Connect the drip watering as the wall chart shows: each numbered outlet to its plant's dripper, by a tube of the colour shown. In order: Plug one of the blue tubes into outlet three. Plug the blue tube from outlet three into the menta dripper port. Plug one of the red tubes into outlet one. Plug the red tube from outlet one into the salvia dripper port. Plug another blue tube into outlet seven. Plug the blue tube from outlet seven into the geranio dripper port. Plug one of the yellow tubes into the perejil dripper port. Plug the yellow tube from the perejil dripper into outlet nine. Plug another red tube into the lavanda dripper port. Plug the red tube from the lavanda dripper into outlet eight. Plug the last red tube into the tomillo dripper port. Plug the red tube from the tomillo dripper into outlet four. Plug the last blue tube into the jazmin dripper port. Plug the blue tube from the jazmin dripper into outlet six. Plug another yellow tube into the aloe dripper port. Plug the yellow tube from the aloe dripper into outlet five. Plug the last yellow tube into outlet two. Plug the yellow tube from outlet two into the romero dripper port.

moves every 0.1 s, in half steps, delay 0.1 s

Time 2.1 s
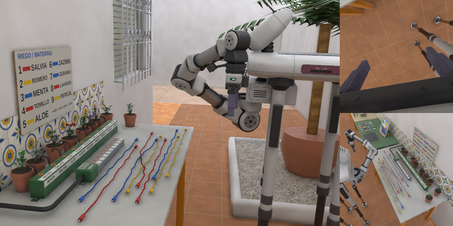C514 R553566523500600499528501596110e514547595

hold
R500496500
R500484500e500484500
R500470500e500468500
R500456500e500458500
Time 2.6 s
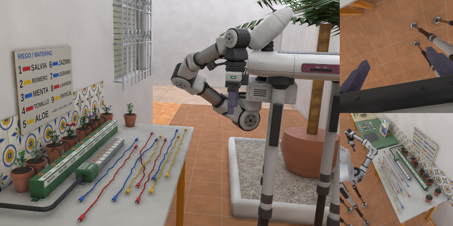C514 R553562523500600499528501596110e514544595

R500448500e503454498
R500450500e503454498
R500458500e500458500
R500458500e500458500
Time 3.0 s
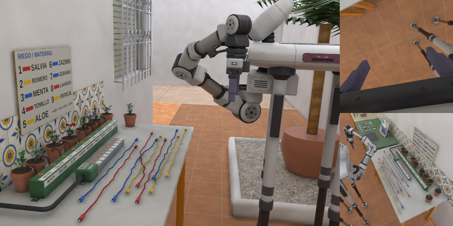C514 R553550523500600499528501596110e515534594

R500460500e500458500
R500460500e500460500
R500460500e500460500
R500462500e500460500
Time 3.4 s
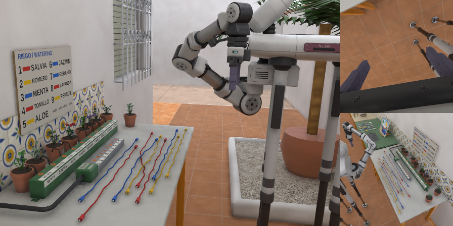C514 R553542523500600499528501596110e515525594

R500466500e498462501
R500478500e494470502
hold
hold
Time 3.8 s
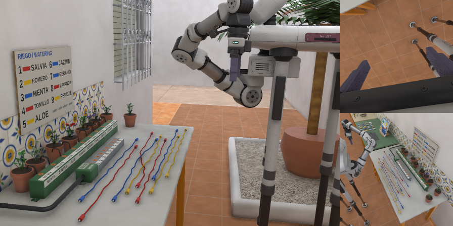C514 R553538523500600499528501596110e514519595

hold
hold
hold
B500501500
B501507498
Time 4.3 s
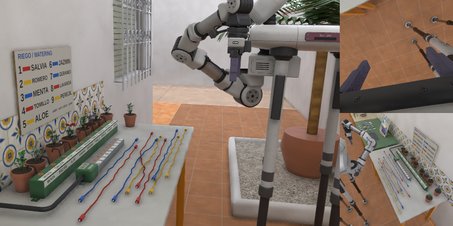C514 R553538523500600499528501596110e514519594

B503516495
B505525492
B506531491
B506533490
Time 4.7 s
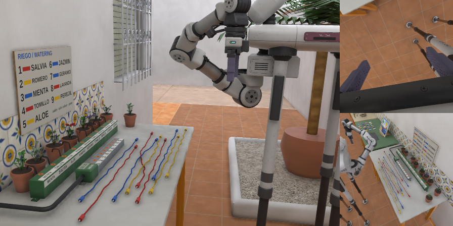C514 R547538516500600499530501595110e510519589

B505531491
B504524493
B502515496
hold
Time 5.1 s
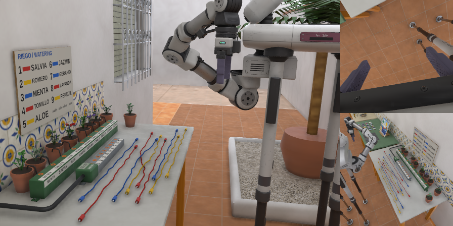C514 R540538508500600499532500595110e505519582

hold
hold
hold
hold
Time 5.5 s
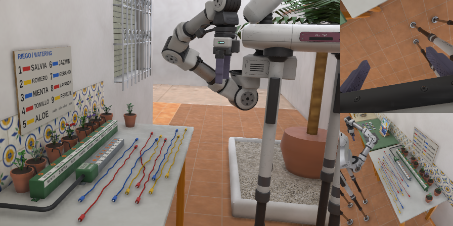C514 R541538509500600499532501595110e505519582

hold
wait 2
R500502500
R502504499499498498500
R505506497497496495500e498500508
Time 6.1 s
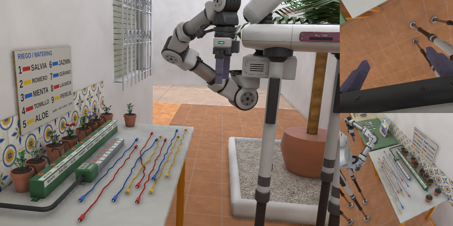C514 R541538509500600499532501595110e504519582

R507508496494494492500e498496516
R508510497495490489500e497498517
R508512494494490487500e494500521
R512516492490488485500e495500525
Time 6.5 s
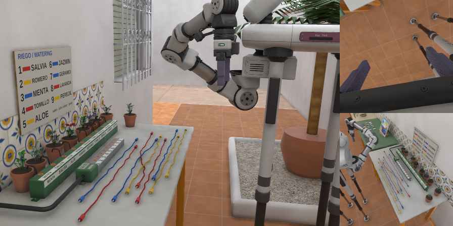C514 R542540507508600495525502597110e504519585

R513518491489488483500e496500529
R516516492488486482500e494500531
R517516489484486479500e493500536
R517516489480486477500e494502542
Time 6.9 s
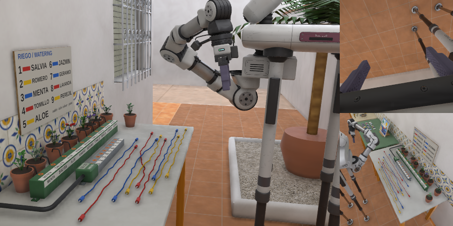C514 R545543506520597489517508598110e503519592

R516514487477486477500e497502545
R516510484474488476500e498500547
R512508482472492476500e497500550
R507504481467494476500e498502554
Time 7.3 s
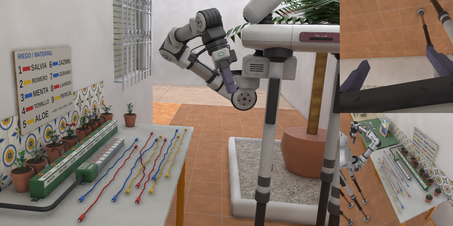C514 R549547502540587473510525596110e502519602

R500500478463498477500e502502557
R493496476461502478500e506502559
R482492473458506480500e508502562
R469490475456512484500e510502565
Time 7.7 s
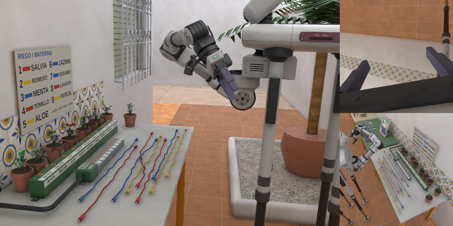C514 R548546497553568449517550585110e503519615

R451488477453520488500e514502568
R435486481454526492500e518500567
R416486486456534496500e523500567
R397490494458542502500e526500567
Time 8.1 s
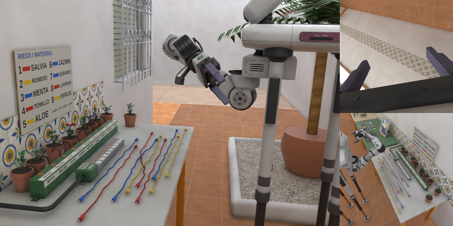C514 R534543492544543421534573559110e507519629

R380498508461550507500e530502567
R364506526467556512500e536500568
R351516547475562517500e539500565
R343526571484568520500e542498563
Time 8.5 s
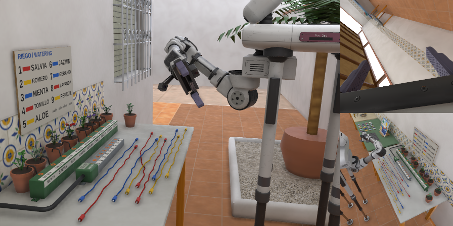C514 R510543496511524404544586526110e514519643

R339540598494574521500e547498563
R345550625504576521500e551498558
R354564653516580521500e554496555
R366574681523582513500e555496550
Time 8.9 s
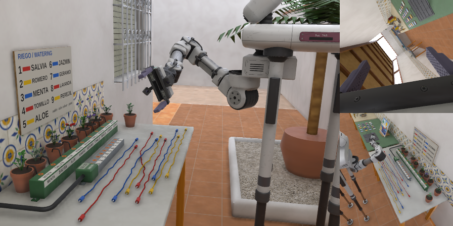C514 R472555524448520417535594501110e524520657

R373580705522588497500e549502544
R367586733501602473500e535510534
R366588739467614455500e511520524
R382582716443614454500e491526511
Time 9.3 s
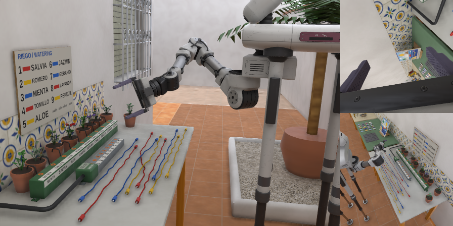C514 R443573572411535471543585471110e532523666

R410576683435606464500e479526502
R436572660437598475500e477526498
R457572649442596481500e477526498
R475574642446594488500e476526497
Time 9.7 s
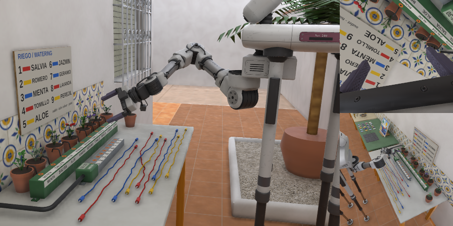C514 R429588605415551512521554418110e528529667

R490572632453592495500e476526497
R503570623460590498500e479524497
R514566615467588501500e479528497
R524560604472584504500e481526496
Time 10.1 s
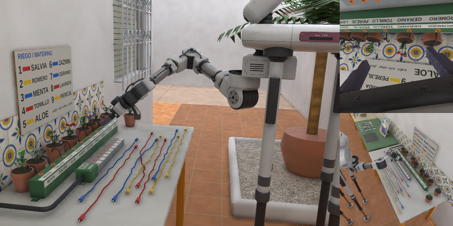C514 R428604634438565544462524411110e524535667

R531556593477580506500e483522497
R534550583483574507500e485518496
R537544574489570505500e485520496
R541538564494564506500e486522497
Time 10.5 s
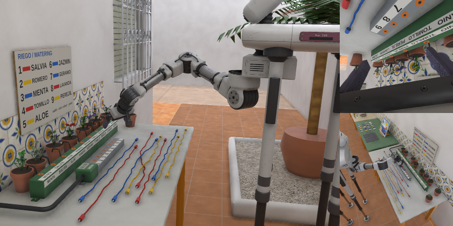C514 R435616654467572561417509444110e521540666

R539532555497558507500e489518498
R538528547497552507500e492514498
R536524539499548506500e491514497
R532520534503542505500e491514497
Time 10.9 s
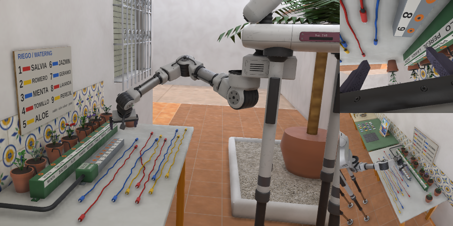C514 R443623666492573568401504484110e519543666

R528516527503534505500e494512499
R524512522502528503500e494510499
R521508517504524502500e497508499
R515506512503518501500e496506498
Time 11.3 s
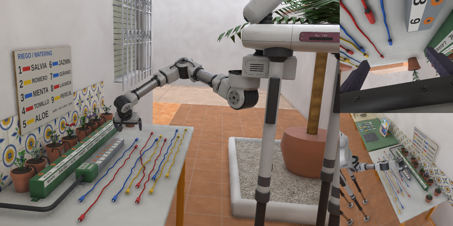C514 R449626671507571570400501509110e518545666

R510506508501512502500e497506499
R505502504
hold
hold
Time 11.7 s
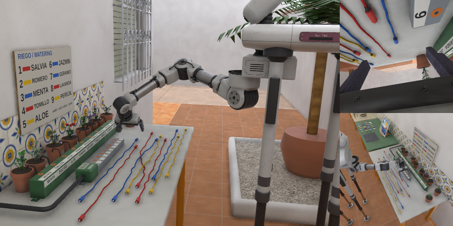C514 R451627673511571570401500516110e518546666

hold
R503520522500502500460
R508538545500502500460
R511546555502502499460
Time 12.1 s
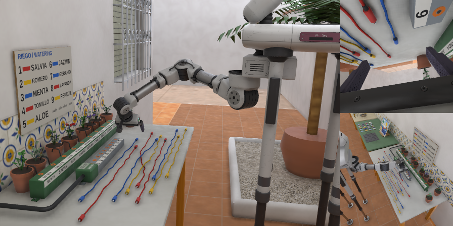C514 R452632679512571570402500518110e519549668

R511544553e509522513
R510544551500500500460e508520512
R509542549500500500460
R510542544500502500460
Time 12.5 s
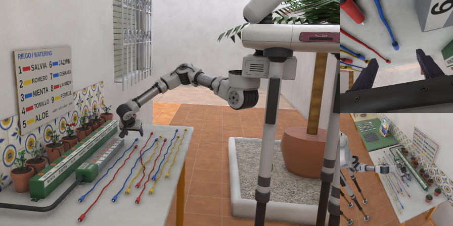C514 R454641689513570570402500518060e521554670

R508538533500502500466
R504532524500500500500
R502528513
R502516506
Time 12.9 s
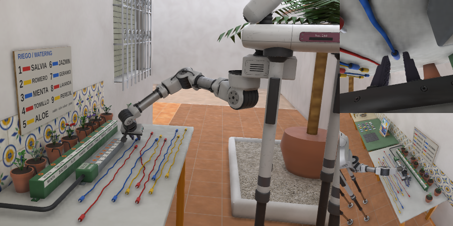C514 R455648694514570570402501519026e522559672

hold
hold
R500504500500500500474
hold
hold
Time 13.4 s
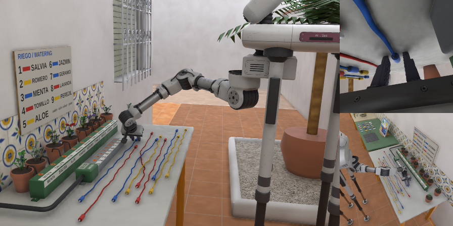C514 R455648694513570570402500519024e522559672

hold
hold
hold
hold
R501482497494504499500
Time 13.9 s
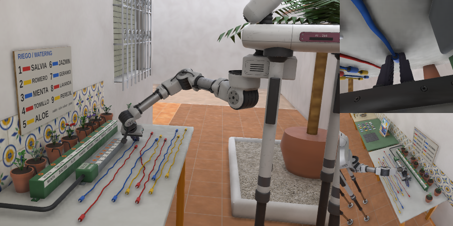C514 R455648694513570570402500519012e522559672

R497462492489510502500e506474501
R492448484484516506500
R491450475478522507500
R486454468474524508500
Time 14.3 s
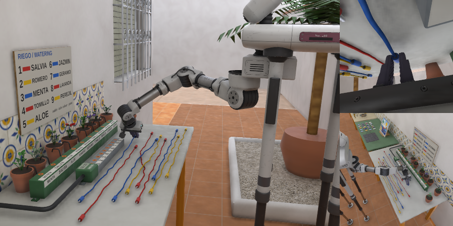C514 R454640692517577562404499527012e523555672

R486456464474524508500
R486458457475524509500
R486460450476526511500e502488499
R483464446477526513500e501486497
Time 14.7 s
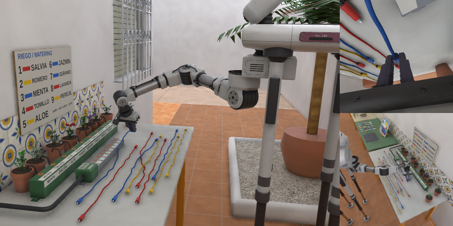C514 R451630682521589540412500547012e524552673

R482468440478526514500
R481472436477526516500
R482474433477524516500
R481476431479524516500e504496502
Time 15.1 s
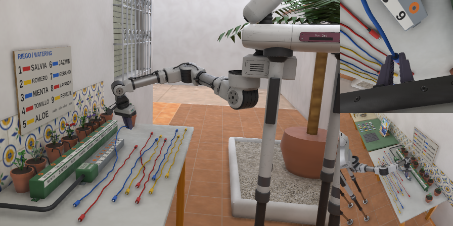C514 R447624670517596523421500561012e525552673

R481478428481526518500e508496504
R479482425480526521500e510502508
R479486425480524521500e510502508
R477488426483524521500
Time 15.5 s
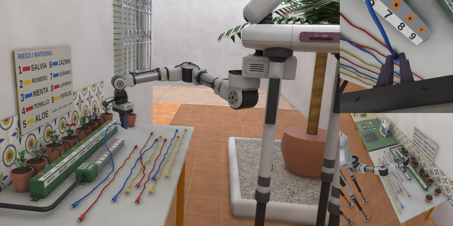C514 R443619654506600506434499575012e526551674

R477490426483524521500
R477494426484524523500
R478496428485524524500e510504508
R479500430487526523500e509502506
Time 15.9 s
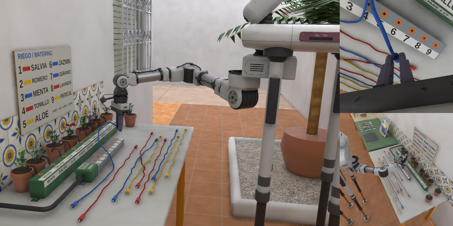C514 R438617638490599494449500586012e528553676

R477502433488526525500e505504504
R477506436488524525500e501506502
R477508441491524526500
R478510445493524526500
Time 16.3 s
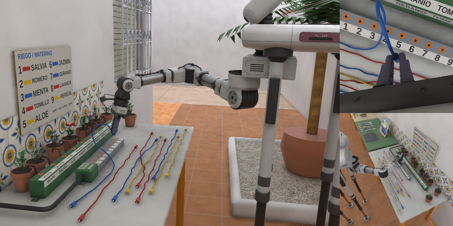C514 R433618624470595489466500594012e528554676

R477514448493524526500
R476518453493524526500
R476520461494526528500
R476522468497526528500e484516491
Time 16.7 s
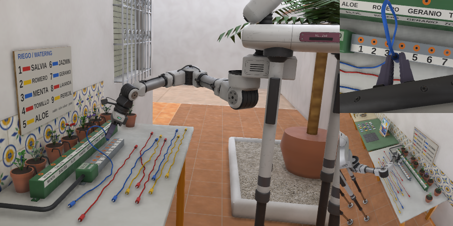C514 R427622612448585493487500599012e525557674

R476524475499524527500e481526489
R475528481499522524500e477538487
R475532488499520524500e478546486
R478534493499514517500e482544488
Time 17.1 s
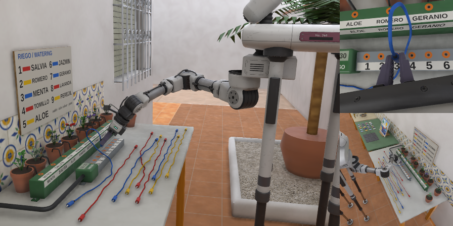C514 R423627608434576502502500600012e520564671

R482534498499508510500
R488518501501504504500
R497508499
hold
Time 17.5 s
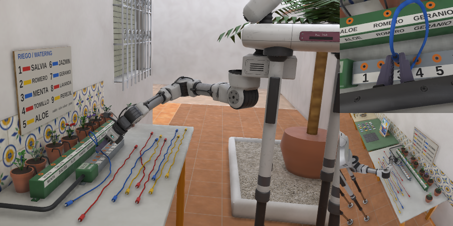C514 R419632607430571505508500600012e519569670

hold
hold
R501504502
R503510501
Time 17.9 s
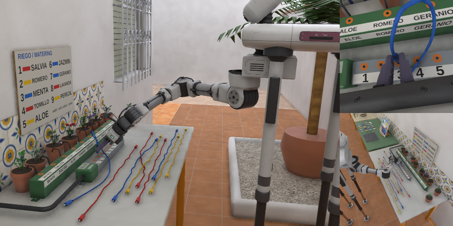C514 R419633607430571505508500600012e519569670

R502514499
R502516499
R500518500
R500520500e499508498
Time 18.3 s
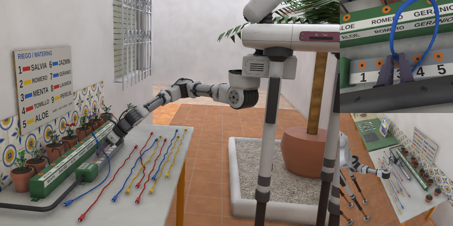C514 R420635607430571505508500600012e519572670

R500524500e499506498
R498526501
R498526501
R498518501
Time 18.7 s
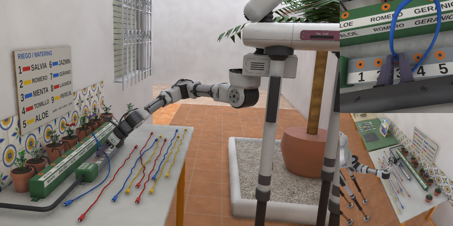C514 R420637607429570506508500600012e519573670

R500506500
R500498500
R500496500
hold
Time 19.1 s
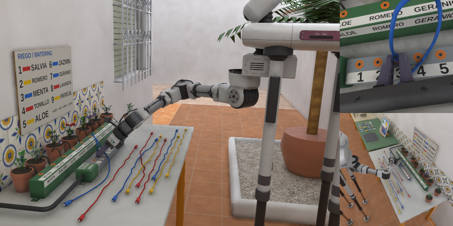C514 R420637607430571505508500600012e519572670

hold
R500496500500500500510
hold
hold
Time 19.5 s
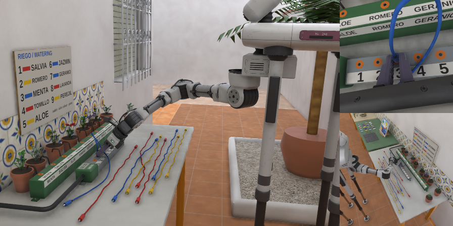C514 R420637607430571505508500600012e519572670

hold
hold
hold
hold
hold
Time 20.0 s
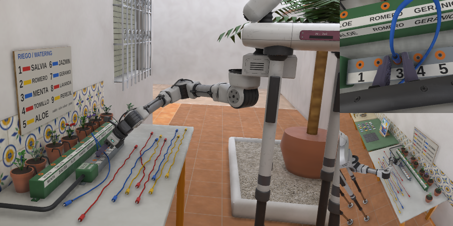C514 R420637607430571505508500600022e519572670

R519480499
R538460496500502500500
R542448494499506498500
R533446492499514496504e498464501
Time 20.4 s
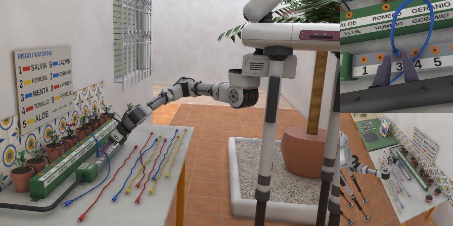C514 R426630606430571506510500600022e521569672

R521446488499522491500
R512444482498530487500
R506446477497534485500e456462455
R503450469496536486500
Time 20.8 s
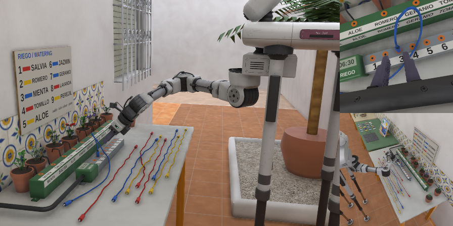C514 R430618603439577519530500596026e515560666

R501454458496536486500
R498458453496536486500
R497466449494534487500
R496470443492534488500e451486427
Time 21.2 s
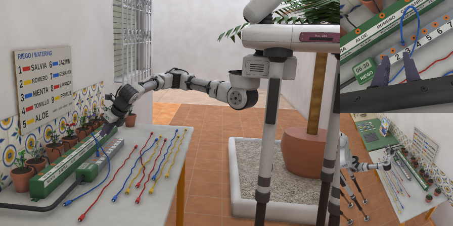C514 R430608592456585530556500583026e504557653

R492476438491536489500e453490423
R492482433491536489500e456496416
R489490430491534489500e462506417
R487490427489534491500e466504412
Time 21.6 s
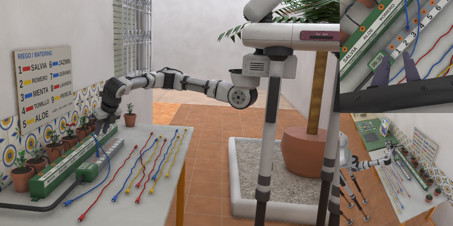C514 R427604577472590533576500565026e495556635

R489494426489534491500e472500415
R488500424488534493500e477490412
R485504423487534494500e483490413
R485510423487534494500e486506411
